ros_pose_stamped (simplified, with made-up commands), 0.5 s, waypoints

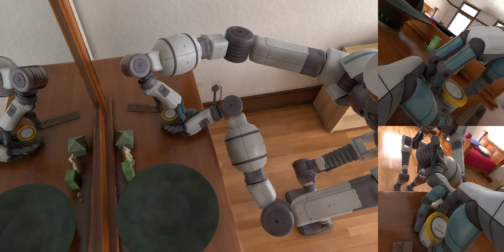R 840 -218 58, 0 0 -100, -76 65 0, 62, tips 22 11 153, 31 95 155, 5 92 155. L 839 -217 14, 73 -54 -42, -59 -81 2, 35, tips 22 -19 153, 23 -93 154, 9 -56 79. Camera 900 470 983, -11 -55 -83, -98 19 0
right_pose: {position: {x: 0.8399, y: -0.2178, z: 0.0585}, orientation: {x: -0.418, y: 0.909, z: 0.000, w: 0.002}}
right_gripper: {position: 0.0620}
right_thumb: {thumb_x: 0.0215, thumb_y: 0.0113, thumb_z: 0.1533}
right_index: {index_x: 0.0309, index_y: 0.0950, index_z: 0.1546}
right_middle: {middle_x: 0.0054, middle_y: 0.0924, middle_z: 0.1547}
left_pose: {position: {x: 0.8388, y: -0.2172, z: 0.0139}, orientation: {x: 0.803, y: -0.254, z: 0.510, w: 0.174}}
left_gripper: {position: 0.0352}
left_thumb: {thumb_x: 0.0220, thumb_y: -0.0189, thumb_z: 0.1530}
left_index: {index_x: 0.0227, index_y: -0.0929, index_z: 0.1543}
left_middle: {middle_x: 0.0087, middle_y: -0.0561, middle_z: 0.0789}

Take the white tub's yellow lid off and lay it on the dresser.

right_pose: {position: {x: 0.8390, y: -0.2196, z: 0.0662}, orientation: {x: -0.419, y: 0.908, z: -0.003, w: -0.001}}
right_gripper: {position: 0.0474}
right_thumb: {thumb_x: 0.0251, thumb_y: 0.0497, thumb_z: 0.1471}
right_index: {index_x: 0.0298, index_y: 0.0710, index_z: 0.1496}
right_middle: {middle_x: 0.0064, middle_y: 0.0799, middle_z: 0.1513}
left_pose: {position: {x: 0.8390, y: -0.2178, z: 0.0135}, orientation: {x: 0.803, y: -0.258, z: 0.507, w: 0.177}}
left_gripper: {position: 0.0196}
left_thumb: {thumb_x: 0.0269, thumb_y: -0.0600, thumb_z: 0.1429}
left_index: {index_x: 0.0278, index_y: -0.0550, index_z: 0.1433}
left_middle: {middle_x: 0.0087, middle_y: -0.0551, middle_z: 0.0788}
